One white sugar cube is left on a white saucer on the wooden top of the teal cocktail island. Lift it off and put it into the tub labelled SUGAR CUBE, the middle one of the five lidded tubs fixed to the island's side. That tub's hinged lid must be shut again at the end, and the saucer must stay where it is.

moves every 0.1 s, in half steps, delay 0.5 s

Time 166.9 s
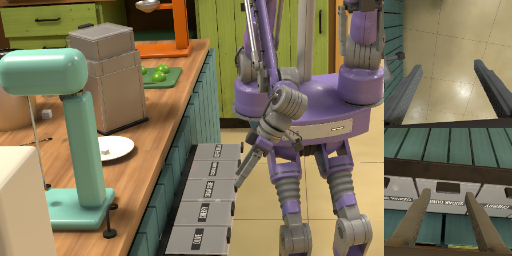C522 R514690622446584508486500401053e544578699 L595614633500600500599500512080e625569729

hold
R497500500
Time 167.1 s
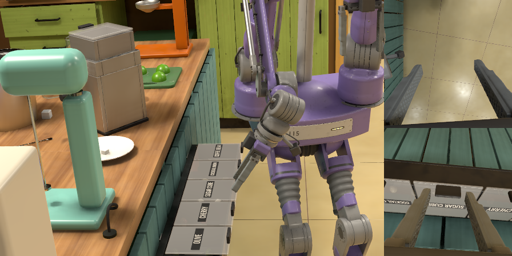C522 R513692622446584508486500401053e544579698 L595614633500600500599500512080e625569729

hold
R498502499
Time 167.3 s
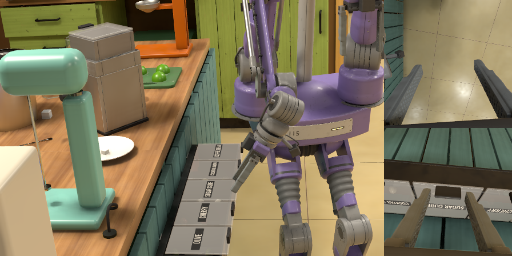C522 R513693622446584508486500401053e544580698 L595614633500600500599500512080e625569729

hold
hold
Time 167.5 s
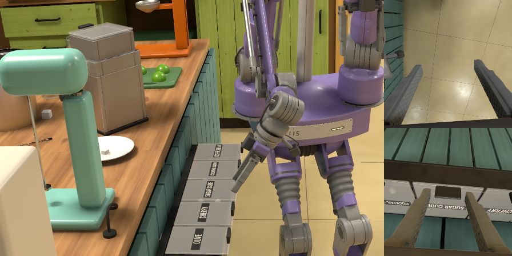C522 R513693622446584508486500401052e544580698 L595614633500600500599500512080e625569729

R498500499
R497490500499500494500
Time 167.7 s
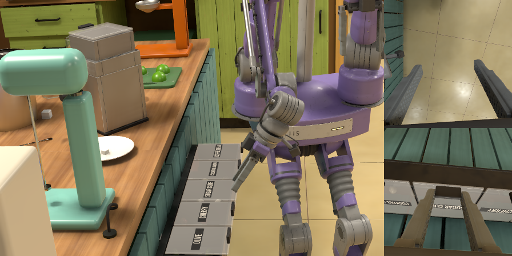C522 R513693622446584508486500401040e544580698 L595614633500600500599500512080e625569729

R494476501498500489500
R486450502496500478500
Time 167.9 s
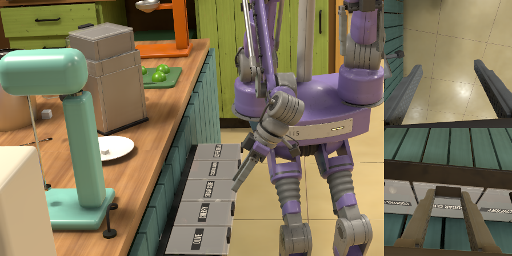C522 R513693622446584508486500401039e544580698 L595613633500600500599500512080e625569729

R476432502495500472500
R462428505495500469500
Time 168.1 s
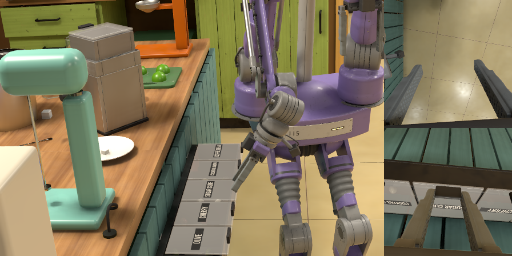C522 R513693622446584508486500401039e544580697 L595614633500600500599500512080e625569729

R454430506495500466500
R443436508496500465500
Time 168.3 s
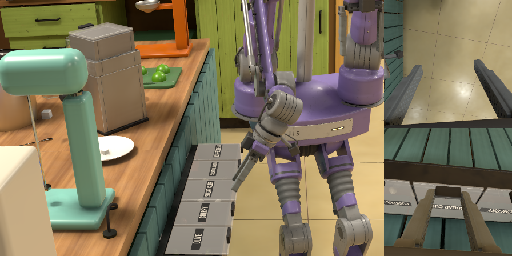C522 R513692622449586507486500401040e544579698 L595614633500600500599500512080e625569729

R434444509496500465500
R426454511495500466500
